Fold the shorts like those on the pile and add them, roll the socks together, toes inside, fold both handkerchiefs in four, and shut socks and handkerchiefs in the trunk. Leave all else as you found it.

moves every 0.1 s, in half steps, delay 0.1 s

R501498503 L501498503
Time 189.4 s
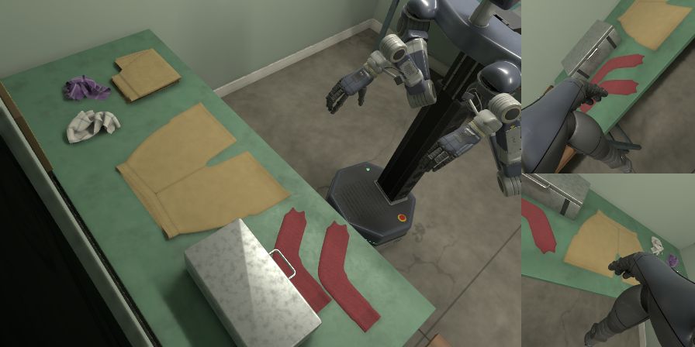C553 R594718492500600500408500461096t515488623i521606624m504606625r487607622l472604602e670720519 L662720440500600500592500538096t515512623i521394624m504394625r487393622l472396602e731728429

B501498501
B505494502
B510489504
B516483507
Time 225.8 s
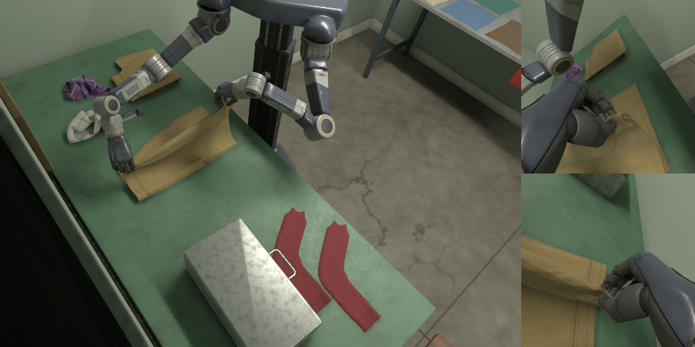C553 R402783461501600500540500408002t516541622i521559625m504558625r487554622l472555609e418743554 L488756525491599509573512433000t516455622i522442625m504442625r488446622l473445609e576747491

hold
hold
hold
hold
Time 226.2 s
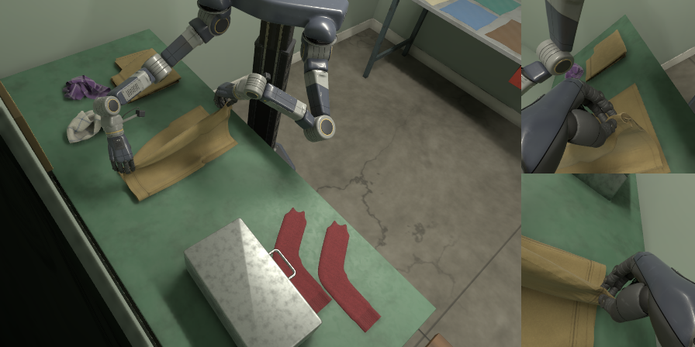C553 R403783460500600501540501408002t516541622i521559625m504558625r487554622l472555609e417743554 L489756524491599509573513433000t516455622i522442625m504442625r488446622l473445609e576747492

hold
hold
hold
hold
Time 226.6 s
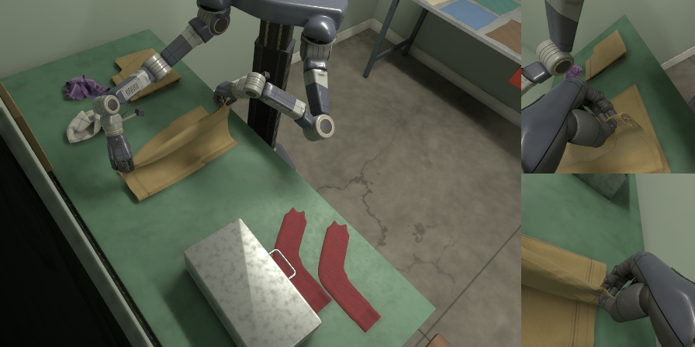C553 R402783461500600500540500408002t516541622i521559625m504558625r487554622l472555609e417743554 L488756525491599509573513433000t516455622i522442625m504442625r488446622l473445609e576747492

hold
hold
R499502506496500498500 L491510515498502497500
R498506507490498497500 L480522529492504493500
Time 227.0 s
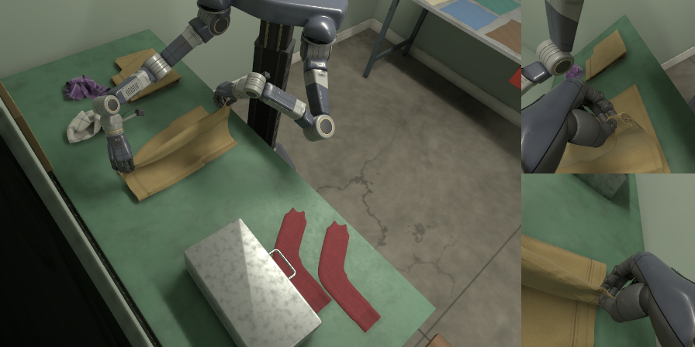C553 R402783461500600500540500408002t516541622i521559625m504558625r487554622l472555609e417743554 L488756525491599509573513433000t516455622i522442625m504442625r488446622l473445609e576747492

R496510508489498496500 L475528533491504492500
R499510508488498494500 L475528533492502493500
R499508508488498494500 L476528531492502493500
R499510508489498496500 L478528530492504493500
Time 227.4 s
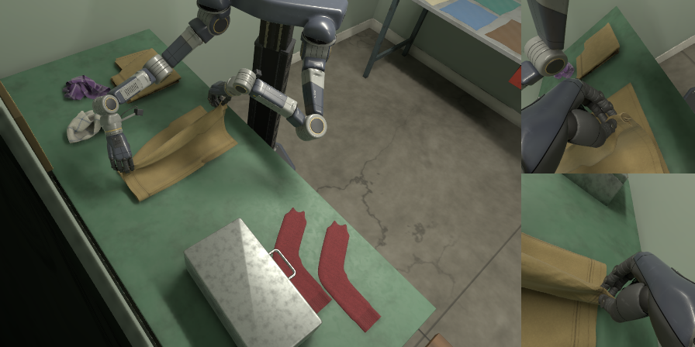C553 R401785462504600492541491409002t516541622i521559625m504558625r487554622l472555609e418747558 L483762532497600503572504430000t516455622i522442625m504442625r488446622l473445609e568746491

R498510507489498496500 L477528529492504493500
R498510507489498496500 L477530529492502493500
R498510507488496494500 L478530530492502493500
R499510508488496494500t502524489 L480532529492504493500
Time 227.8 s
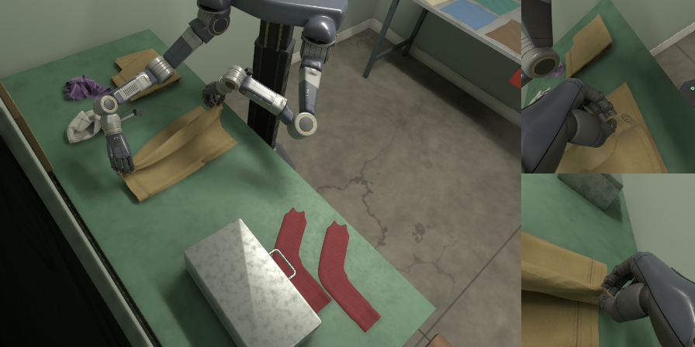C553 R401787463508598483542482411002t516542622i521559626m504558625r487554622l472555609e419751561 L478769538503600497570496429000t516455622i522442625m504442625r488446622l473445609e559745491

R499510508488498494500 L478532527492504493500e462492504
R498510507487498493500i499482493 L478532527493504495500e464492506
R498510507487498493500 L480532526493504495500
R499510508486498496500 L480534526493504495500
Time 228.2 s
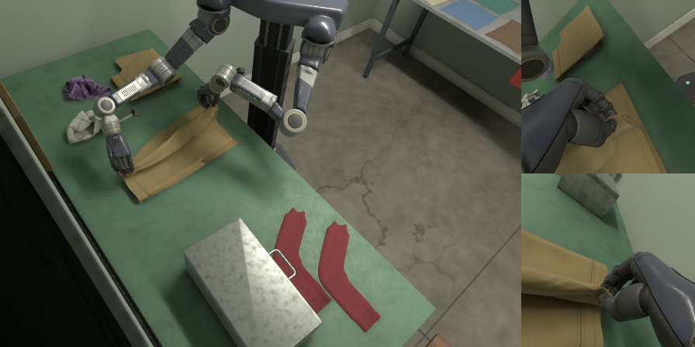C553 R400790464513596474543471414002t516542622i521560626m504558625r487554622l472555609e420754563 L473776543508599491567488427000t516455622i522442625m504442625r488446622l473445609e551744492

R499510508486498496500 L481534528493502495500
R498510507487498493500r500498500 L483534526493502495500
R498510507488498491500 L483534524493502495500
R501512507488496494500l500499500 L482536522493500495500
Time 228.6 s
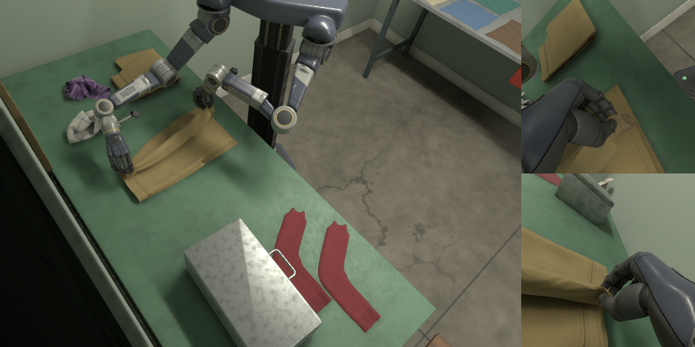C553 R399793466518592465542460419002t516542622i521560626m504558625r487553622l472555609e422756564 L468784548512598486565481426000t516455622i522442625m504442625r488446622l473445609e542744495

R501512507488496494500 L483538524493500495500
R501512507488498494500 L483538524493500495500
R499510508488498494500 L485538522493500495500
R499510508489496493500 L485536520495500497500
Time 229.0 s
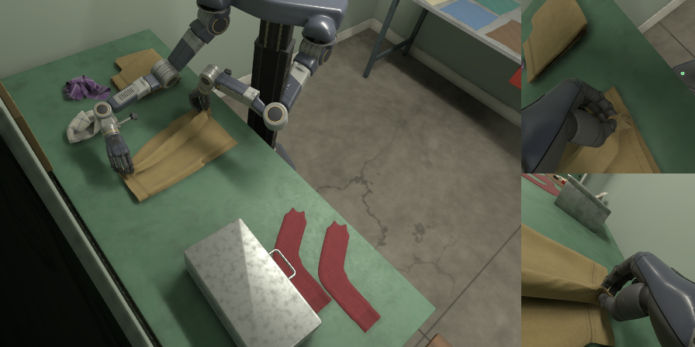C553 R399796467523587457542451424002t516543622i521560626m504558625r487553622l472554609e423757564 L464793553517597481564475427000t516455622i522442625m504442624r488446622l473445609e535745500

R501504504493498495500 L491522512
R502500503
L504498502500500500500
hold
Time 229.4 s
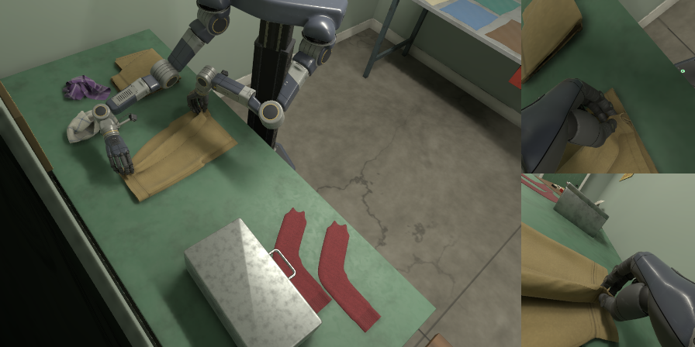C553 R399797467526585454542447426002t516543622i521560626m504558625r487553622l472554609e423757563 L462797555518596479564473428000t516455622i522442625m504442624r488446622l473445609e532745503

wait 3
Rt501517492i499484494m500494497r500501499l500502500 Lt501486494i498512496m500505498r500499500l500498500
Rt500504499i500492498m500498499r500504499l500505500 Lt500499500i499505499m500502500r500496500l500496500
Rt499493502i500498499m500501500r500507499l501506500 Lt499509502i499500500m500499500r500494500l500494500
Rt499492502i500499499m500501500l500506500 Lt499510502i500499500m500499500
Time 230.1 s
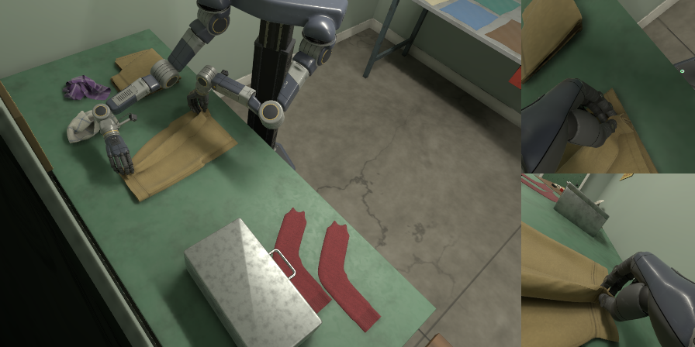C553 R399797467526585454542447426002t516542623i521560626m504558625r487554622l472556609e423757564 L462797555518596479564472428000t516456622i521442625m504442625r488445622l472443609e532745503

Rt499493501l500504500 Lt499510502
Rt499493501i500502500m500502500r500503500l500504500 Lt500508501i500496500m500496500r500496500l500496500
Rt500493500i500505500m500505500r500505500l500506500 Lt500506500i500495500m500494500r500495500l500495500
Rt500496500i500505500 Lt500503500m500495501
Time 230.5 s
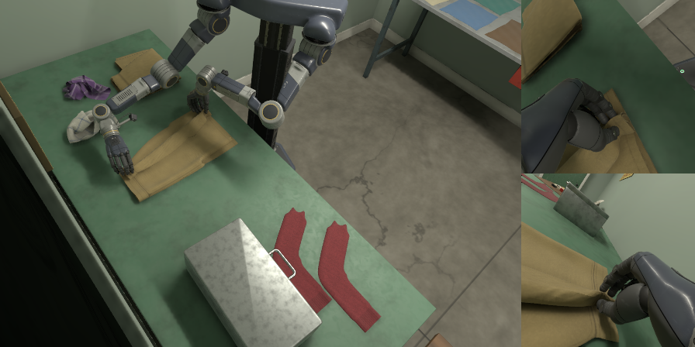C553 R399797467526585454542447426012t515533625i521559625m504560625r487560621l472562609e423757563 L462797555518596479563472428012t515468624i521440625m504440625r488439622l472438609e532745503

hold
Rt500499500i500503500m500503500r500503500l500502500 Lt500503500i500496500m500497500r500496500l500496500
Rt500495500i500505500m500505500r500506500l500505500 Lt500505500i500495500m500495500r500495500l500494500
Rm500505500 Li500495500
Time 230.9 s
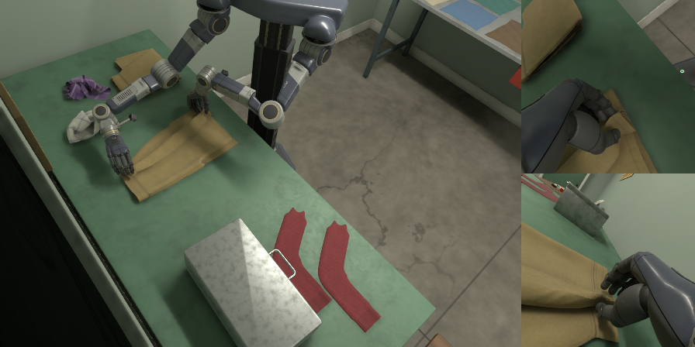C553 R399797467526585454542447426021t515529625i521565625m504565625r487565621l472567609e423757563 L462797555518596479563472428021t515471624i521435625m504435625r488435622l472433609e532745503

hold
hold
hold
Rt500497500i500503500m500503500r500502500l500503500 Lt500504500i500497500m500497500r500496500l500497500
Rt500495500i500505500m500505500r500505500l500505500 Lt500505500i500495500m500495500r500495500l500495500
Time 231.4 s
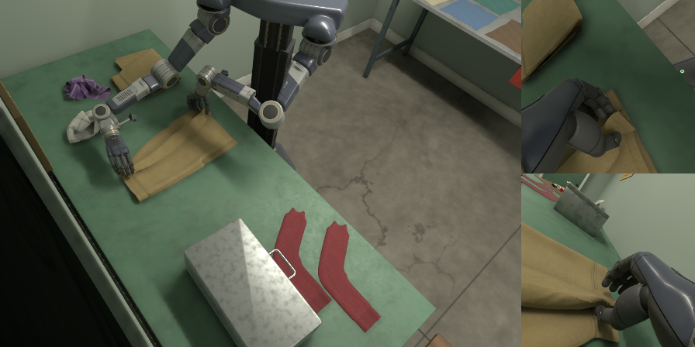C553 R399797467526585454542447426030t515524625i521569625m504570625r487570621l472572609e423757564 L462797555518596479564472428030t515475624i521430625m504430625r488430622l472428609e532745503

Ri500505500
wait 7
L503498500
hold
hold
R501468507505502503500t501498500i500502500m500502500r500502500l500502500 L502468496504496505500e504488486
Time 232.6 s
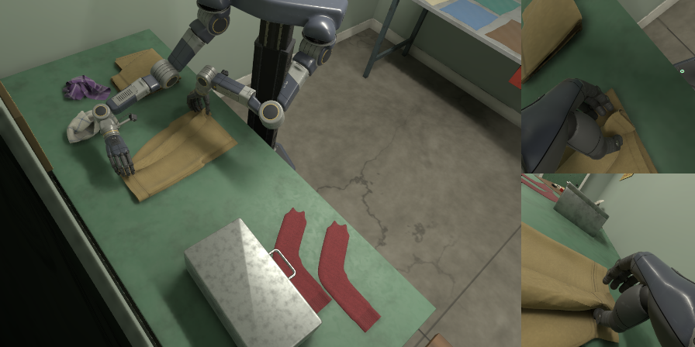C553 R399797467526585454542447426040t514520625i521574625m504574625r487575621l472576609e423757564 L462797555518596479563472428039t515480624i521426625m504426625r488426622l472423609e532745503

R501438514511506507500t501496500i500503500m500503500r500503500l500504500 L501440489507494509500i500501500m500501500l500501500e513482477
R503434523512512509500i500504500m500504500r500504500l500504500 L502440480507490509500
R505448529512516506500t500497500l500503500 L506454475508488507500t500498500i500503500m500502500r500502500l500502500
R507454538512518503500t500496500i500504500m500504500r500504500l501504500 L510462461505486506500t501495500i500501500
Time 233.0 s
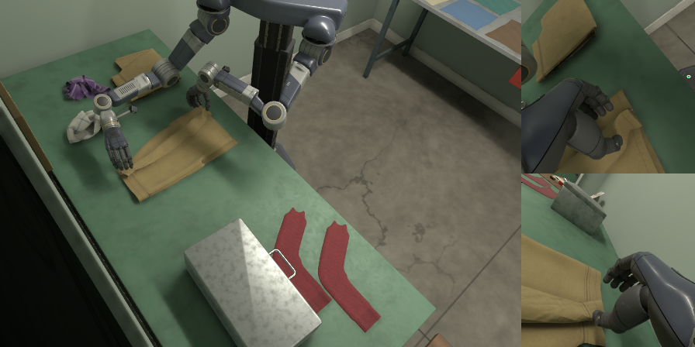C553 R398787470520589458540454421046t515517625i521577625m504577625r487578621l472580609e423760569 L462787552514598484568479430039t515480624i521426625m504426625r488426622l472424609e534743499

R510458545514520504500e505518545 L515466448504484505500t500497500i500502500m500503500r500503500l500502500
R517462553515520503500t500495500i500504500m500504500r500504500l500504500 L520468438504482505500t500496500i500502500l500502500
R520464558514520502500m500503500 L522470431504484505500t501491498i500506499m500503499r500503500l500503500
R524468560514520504500t500495500i500505500m500505500r500505500l500502500 L523476426504484505500t500499500i500501500m500501500
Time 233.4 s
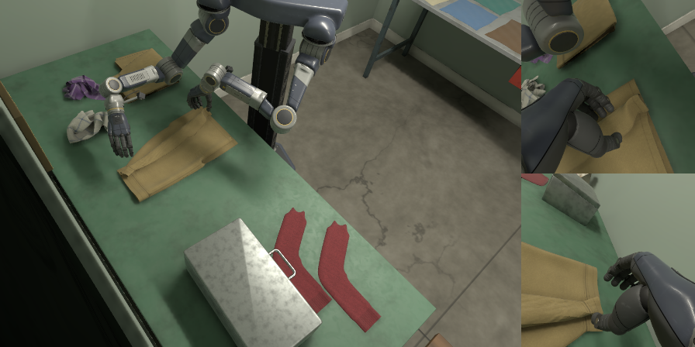C553 R399779480512593465529463411054t515512625i521581625m504581625r487582621l473585609e425765579 L464780542512599489577484438032t515476624i521429625m504429625r488429622l472426609e543743494

R529472559514520504500t500497500i500503500m500503500l500503500 L522480424504484505500t500495499i500503500m500503500r500503500l500503500e552498482
R532478554515520503500t500495500i500505500m500505500r500505500l501503500 L519484427504484505500t499502501i500501501e550498486
R537484550515520503500l501501500 L515488429504484505500t500497500i500502500m500501500r500502500l500503500e542500492
R540490545514522502500t500495500i500505500m500505500r501504500l500504499 L509494434504484505500t500501501i500502500m500502500
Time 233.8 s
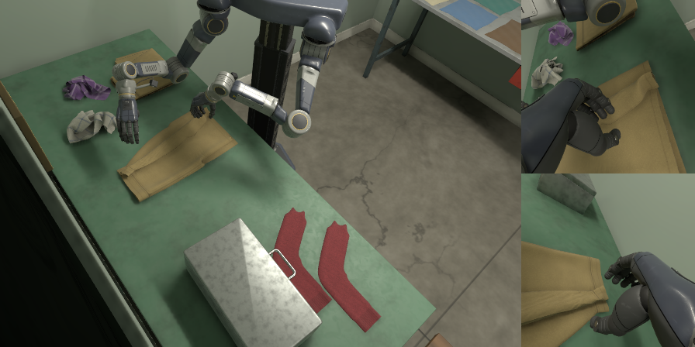C553 R405773493504596474515474405064t515508625i521586625m504586625r487587621l472589609e430770587 L468775525509599494584489447024t515471624i521432625m504432625r488432622l472429609e555743491

R544496539513524500500t500496500r501503500l500504498 L503498439501484504500t500497500i500502500r500502500l501502500
R550500537512524499500t500496500i500504500m500504500r500504500l499505498 L498502443501484504500t500500501m500502500
R551502539512526499500t500496500i500504500m500504500r500504500l500505498 L495506442501484504500t500496500i500502500r500502500l500502500
R552502540513526497500t500496500i500504500m500504500r500504500l499506498 L491508441501484504500t499500500m500502500
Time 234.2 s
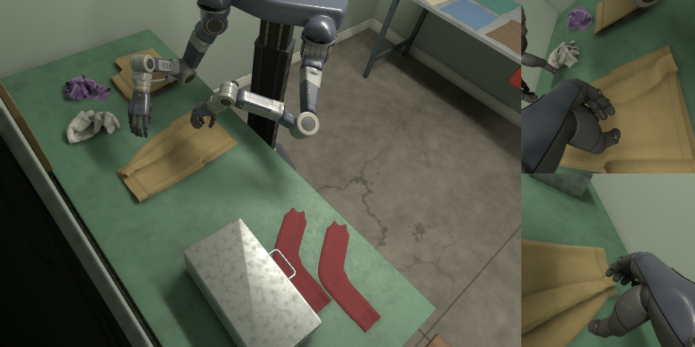C553 R414772502500599483497483402074t515502625i521591625m504591625r488592621l473591609e439774590 L469775512506600497590493458021t515470624i521434625m504434625r488434622l473432609e561744490

R553504542513524497500t500496500i500504500m500504500r500504500l499506498 L488510440501484504500t500496499i500503500r500502500l500502500
R556508542512524499500t500497500r500503500 L486514440501484504500t500501500i500502500m500502500e503498498
R558512544512526499500t500496500i500504500m500504500r500504500l500503498 L483518440501486504500t500497500m500501500r500502500l500502500
R559518545513526497500 L478522441501486507500t500500501i500501500m500502500
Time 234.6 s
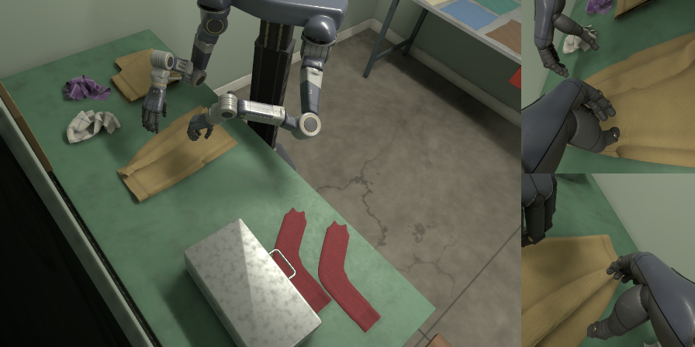C553 R425774511499600492478492403084t515497625i521596625m504596625r488597621l472596606e450779592 L466778498503600499595496469016t515468624i521437625m504436625r488436622l472434610e562745490

R555520543512524499500 L478524446501486507500t500496499i500502499
R535512528507514499500 L487514467500490503500t500501500i500501500
hold
hold
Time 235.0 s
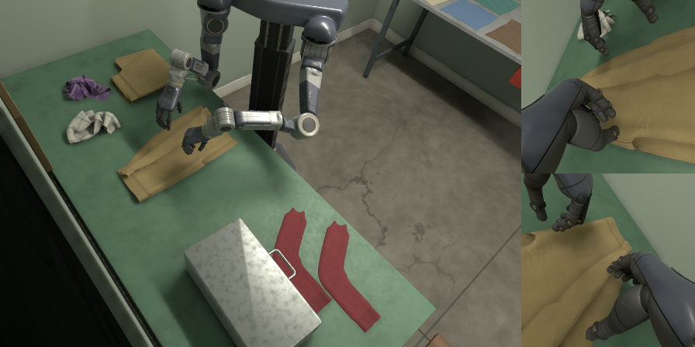C553 R436777520500600499462499408090t515494625i522599625m504599625r488599621l473596607e464782594 L461782487500600500598500478012t515466624i521439625m504438625r488437622l472435610e561745491

L501500502
L501500502
hold
R504506499501502502500t500499500i499501500m500501500r500501500l499504498 L501504502500506500500
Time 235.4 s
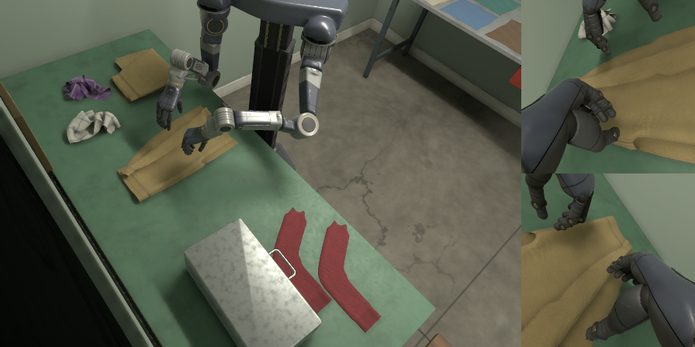C553 R436777520500600499462499408090t515494625i522599625m504599625r488599621l473596607e464782594 L461782487500600500598500479015t515468624i521439625m504438625r488437622l472435610e561746491

R509518495504506505500 L500514503500518500500
R512528493505510506500t500499500i500501500m500502500r500502500l499505498 L498522507501526502500
R514530492503512508500 L498524507501528502500
R515528490503510508500t500499500i500501500m500502500r500502500 L499524506500528500500
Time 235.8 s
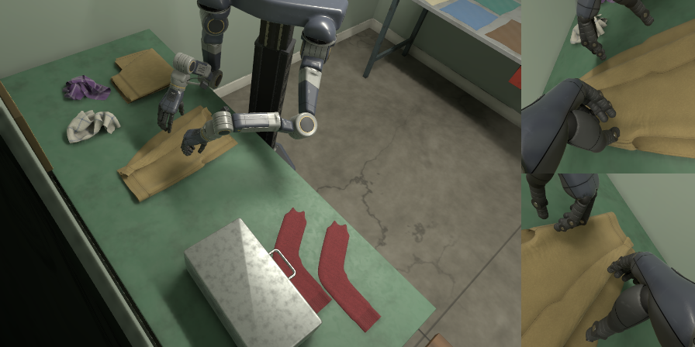C553 R437781519497600502458500409092t515493625i521601625m504600626r488600622l473597606e467782595 L461785487500600500595500467015t515468624i521439625m504438625r488437622l472435610e559746492

R515528490503510508500l500502499 L499522506500528500500
R511530491505510506500t500498500i500501500r500502500l500502499 L498522504498526501500
R513530490505510506500i500501500r500501500 L498524504500526500500
R514530492503510508500t500498500i500501500m500502500r500501500l500502499 L499524506500528500500e473490501
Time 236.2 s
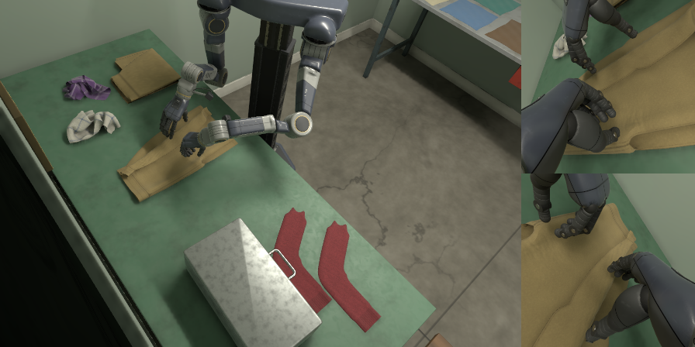C553 R439788516492600505451501413095t515492624i521602625m504602626r487603622l472601604e473782597 L460790488499600500586500448015t515468624i521439625m504438625r488437622l472435610e555746493

R514530492502510506500i500501500r500501500 L498522507500528500500
R514528492502512506500i500501500r500502500 L498522504500526500500
R514528492503512508500 L499524506500528500500
R509522493502508506500 L499518506498522501500
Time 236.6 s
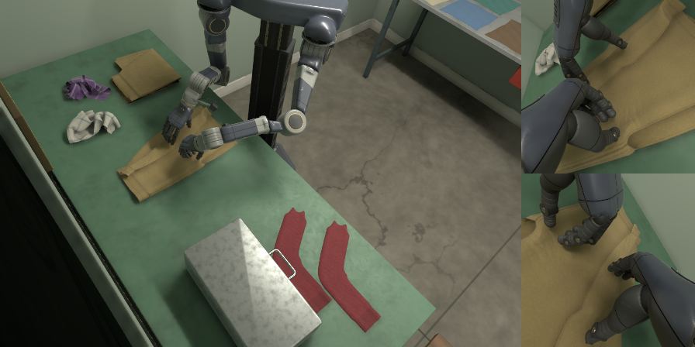C553 R442794514488599509443501418096t515490624i521603625m503604626r487604622l472603603e476782598 L459796489500600500573500432015t515468624i521439625m504438625r488437622l472435610e548744493

R503510498 L500508503
L501500502500502500500
hold
hold
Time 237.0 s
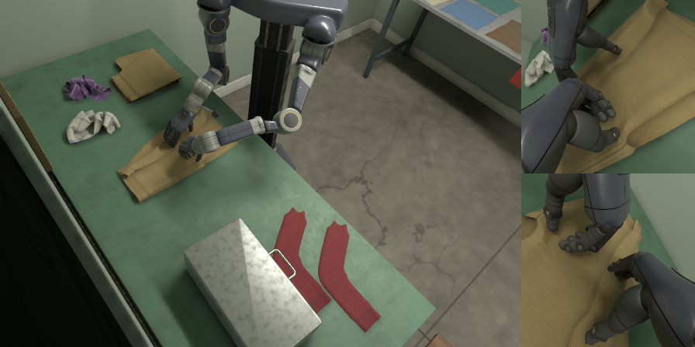C553 R443797513486598510441500420096t515490624i521603625m503604626r487605622l472603603e476782598 L459798489499600500566501425015t515468624i521439625m504438625r488437622l472435610e545744494

L501500502
L501504502
L501508502
L501508502
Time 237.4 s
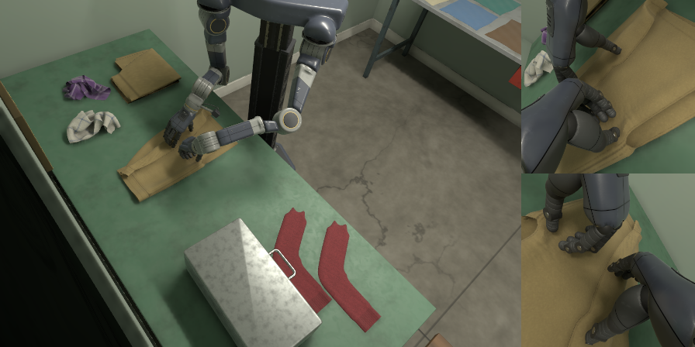C553 R443797513486598510441500420096t515490624i521603625m503604626r487605622l472603603e476782598 L459799489500600500566501425015t515468624i521439625m504438625r488437622l472435610e545744494

L503506500
L503506500
L501508502
L501508502
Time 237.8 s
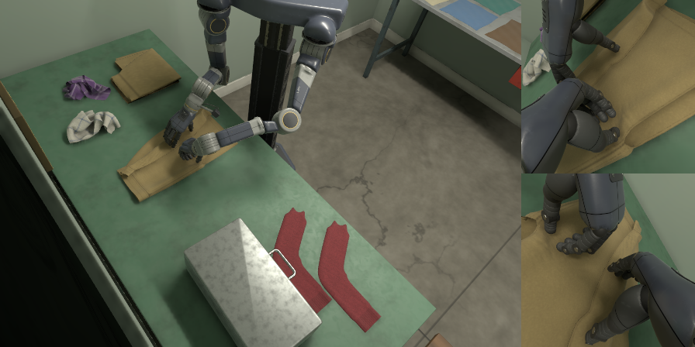C553 R443797513486598510441500420096t515490624i521603625m503604626r487605622l472603603e476782598 L459801489499600500566501425015t515468624i521438625m504438625r488437622l472435610e545744495

L501508502
L501510502
Li500499500
L503508500
hold
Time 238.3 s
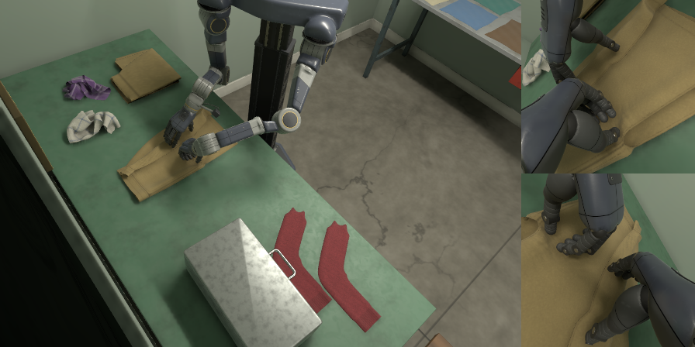C553 R443797513486598510441500420096t515490624i521603625m503604626r487605622l472603603e476782598 L459801489499600500566501425015t515468624i521439625m504438625r488437622l472435610e544745495

R501500502 Li500499501
Lm500500501
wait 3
Li500498500
R500502500
hold
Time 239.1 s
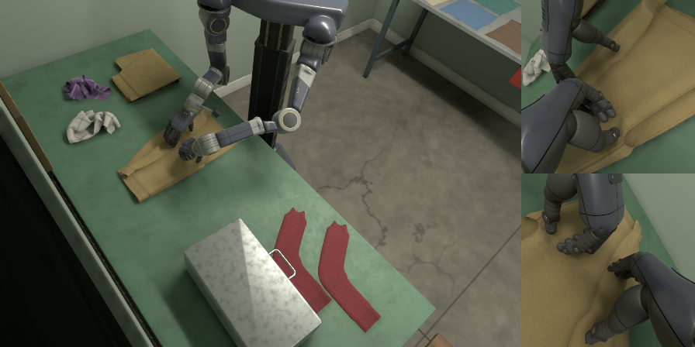C553 R443797513486598510441500420096t515490624i521603625m503604626r487605622l472603603e476782598 L459801489499600500566501425014t515468624i521439625m504438625r488437622l472435610e544745495

R501502502 Lm500499500
R500504503
Li499498501
R500502500
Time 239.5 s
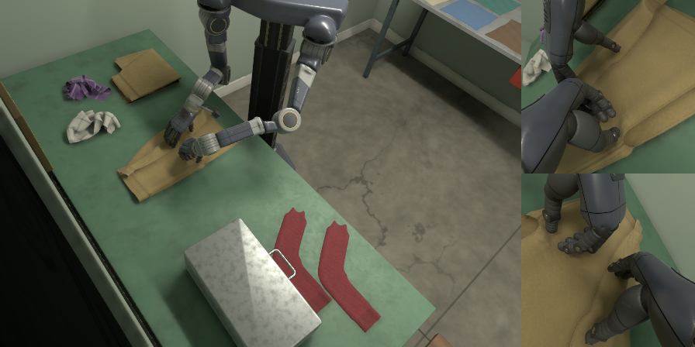C553 R443798514486598510441500420096t515490624i521603625m503604626r487605622l472603603e477781599 L459801489499600500566501425015t515468624i521438625m504438625r488437622l472435610e544745495

hold
hold
hold
R500500503
Li501498501
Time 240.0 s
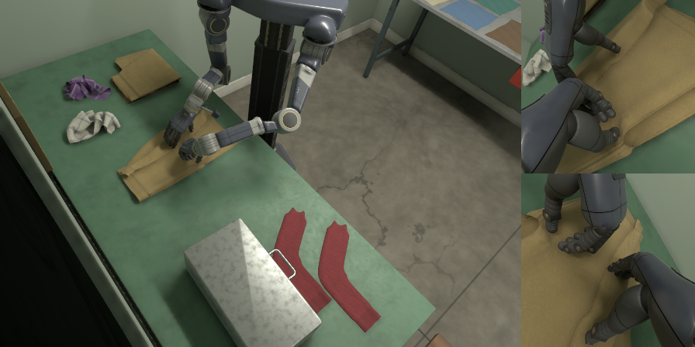C553 R443798513486598510441500420096t515490624i521603625m503604626r487605622l472603603e477781599 L459801489499600500566501425015t515468624i520438625m504438625r488437622l472435610e544745495

hold
Lt501501501m499500501
Li500497500
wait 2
R502504499502500499500 Lm500499500
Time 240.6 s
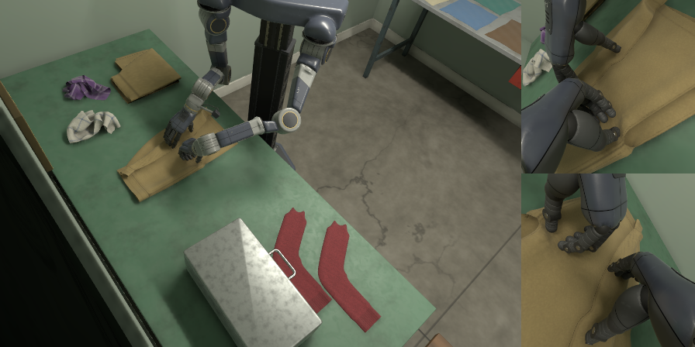C553 R443798514486598510441500420096t515490624i521603625m503604626r487605622l472603603e478781599 L459801489499600500566501425014t515468625i521438625m503438626r488437622l472435610e544745495

R502506499503500498500 Lt500501500
R502508499
R502508499502502499500 Lm501500500
hold
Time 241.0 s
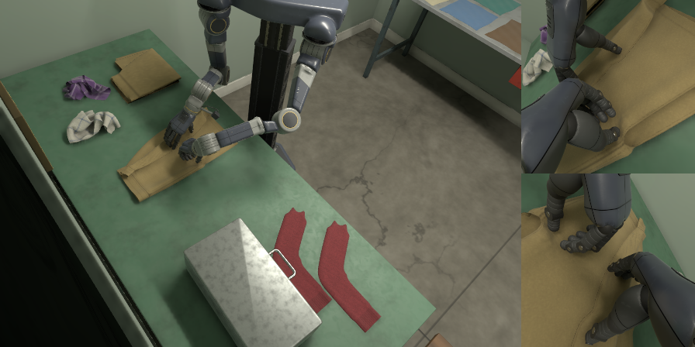C553 R443800513487598512440502420096t514490624i521603625m503604626r487605622l472603603e476782598 L459801489499600500566501425015t515468625i521438625m504438625r488437622l472435610e544745495

Li500498501
Ri500502499m501501500 Lt500502500
Li500499501
R500500503i501503499
R493500508
R487502513i501504499
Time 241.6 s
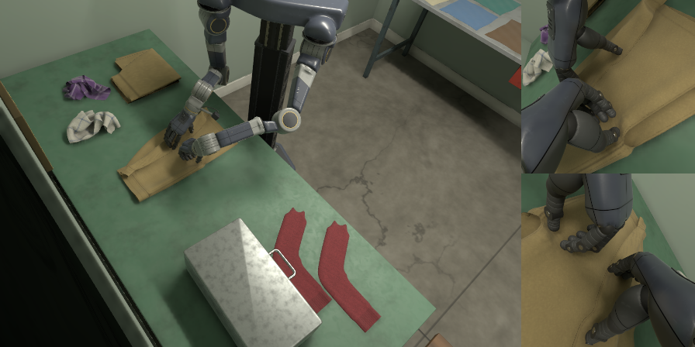C553 R443800513487598512440502420096t514490624i521602625m504604626r487605622l472603603e476782598 L459801489499600500566501425015t515468624i521439626m504438625r488437622l472435610e544745495

R483502514
R483500514 Li500498500
R483500514 Lm499499501
R484500512m499499500
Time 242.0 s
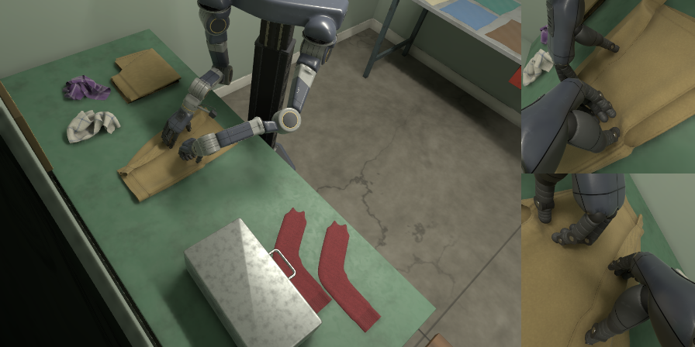C553 R440800516487598512440502420096t515490624i522606624m505605625r487605622l472603603e480781599 L459801489499600500566501425015t515468624i521439626m504438625r488437622l472435610e544745495

R483500514i499499500
R484502515
R486502514
R484500512i500499501
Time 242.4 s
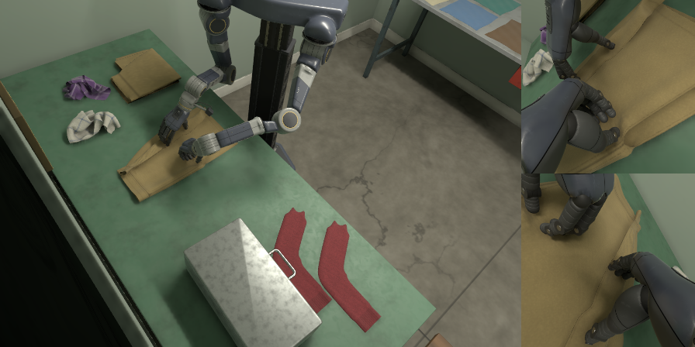C553 R436800518487598512440502420096t515490624i521605624m504604625r487605622l472603603e483781600 L459801489499600500566501425015t515468624i521438625m504438625r488437622l472435610e544745495

R483500514
R483500514t500499500 Lm500499500
R483500514i499498501
R484502512m500501500
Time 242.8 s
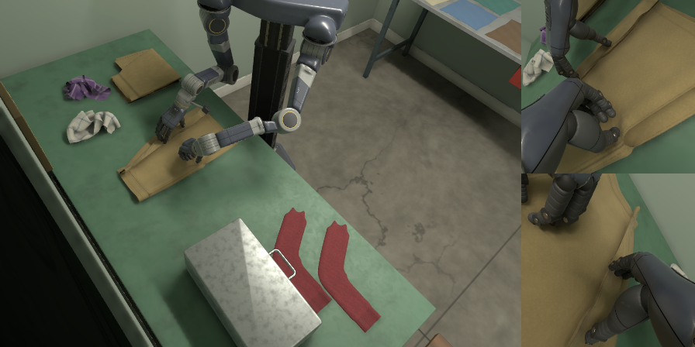C553 R433800521487598512440502420096t515490624i521605624m504604625r487605622l472603603e485780600 L459801489499600500566501425015t515468624i521438625m504438625r488437622l472435610e544745495

R484502512
R483502514 Lt500501501i501498501m501499501
R483502514502500499500
R484500512
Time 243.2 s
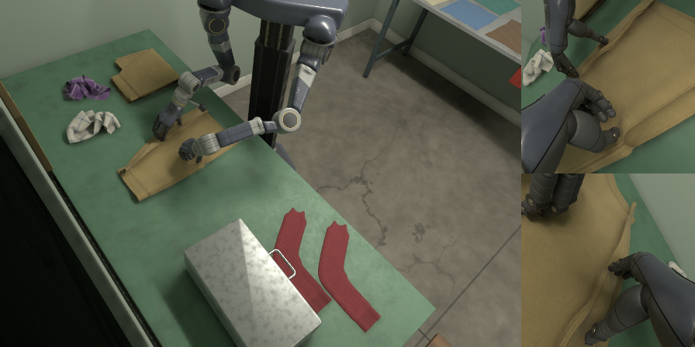C553 R429800524487598512440502420096t515489623i521603625m504604625r487605622l472603603e487780600 L459801489499600500566501425015t515468624i521438625m504438625r488437622l472435610e544745495

R490502510 Li500498500
R497502505i500501500
hold
Lt499502500m499499500
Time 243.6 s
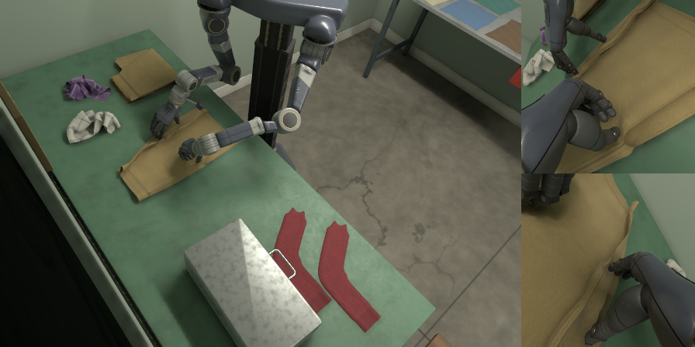C553 R427800525488598512440503420096t515489623i521604625m504605625r487605622l472603603e487780600 L459801489499600500566501425015t515468625i521438625m505438625r488437622l472435610e544745495

hold
R498500501 Lm499500500
R492500506
R486500511500500500500 Li500499501
R483500514
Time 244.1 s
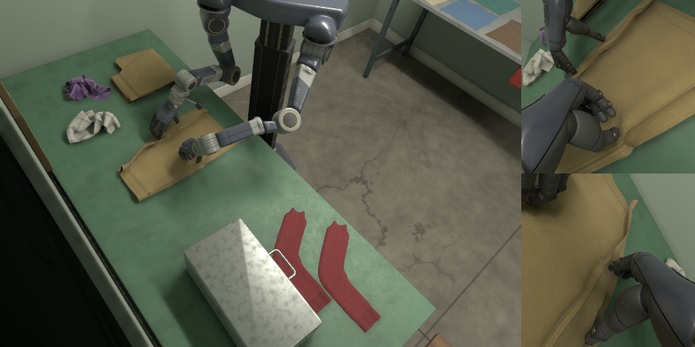C553 R426800526488598513440503420096t515489623i521604625m504605625r487605622l472603603e487780599 L459801489499600500566501425015t515468624i521438625m504438625r488437622l472435610e544745495

R483500514
R481500515
R483500514 Lm501499501
R483500514
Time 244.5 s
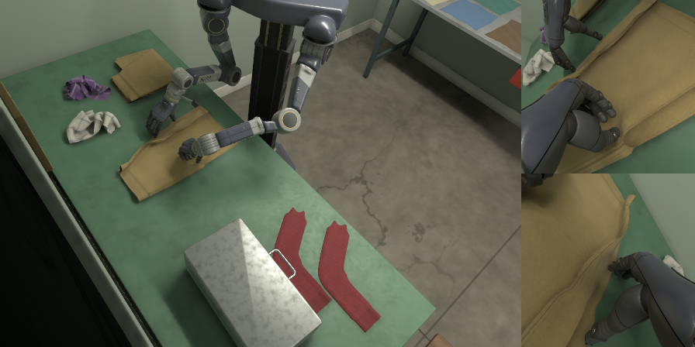C553 R422800529488598512440503420096t515489623i521604625m504605625r487605622l472603603e487780599 L459801489499600500566501425015t515468624i521439626m504438625r488437622l472435610e544745495

R483498514
R483498514
R483500514
R484498515
